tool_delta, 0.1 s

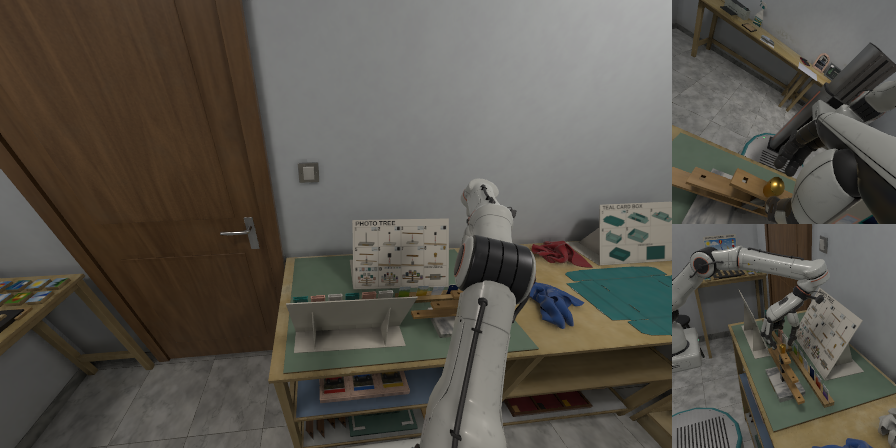R 461 559 515, 0 100 0, -10 0 -99, 42, tips 21 35 176, 34 98 178, 9 98 178, -14 57 93, -30 56 84. Base. Camera 775, 0 53 85, 100 0 0

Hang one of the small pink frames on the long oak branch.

R500500489500500500501t500500500i500500500m500500500r500500500l500500500
